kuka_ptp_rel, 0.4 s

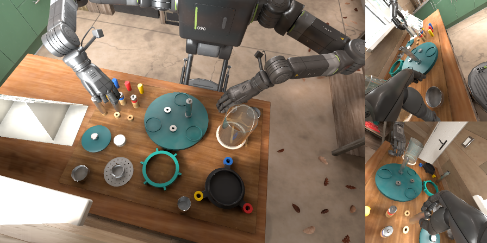R joints 123 67 -108 96 122 -64 -38, 496 -297 168, 0 0 -100, 49 87 0, 17, tips 15 31 124, 24 62 125, 6 63 125, -10 41 61, -21 40 55. L joints 80 67 -75 134 85 -57 0, 356 145 64, 0 0 -100, -39 92 0, 96, tips 15 12 123, 21 -106 124, 4 -106 125, -13 -107 122, -28 -104 102. Torso joints 205. Base. Camera 828 25 755, -44 -8 -89, -21 98 1

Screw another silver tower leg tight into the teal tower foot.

R: PTP_REL {A1 -5.74, A2 -15.00, A3 5.18, A4 -9.69, A5 10.12, A6 -10.24, A7 -22.42}
R: GRIP(1.5)
R: SET_thumb({thumb_x 0.0, thumb_y 2.0, thumb_z 0.0})
R: SET_index({index_x -0.1, index_y -1.9, index_z -0.4})
R: SET_middle({middle_x 0.2, middle_y -2.0, middle_z -1.1})
R: SET_ring({ring_x 0.1, ring_y -0.1, ring_z -4.1})
R: SET_little({little_x -0.7, little_y 0.6, little_z -2.6})
L: PTP_REL {A1 -0.02, A2 0.03, A3 -0.01, A4 0.09, A5 -0.07, A6 0.02, A7 0.07}
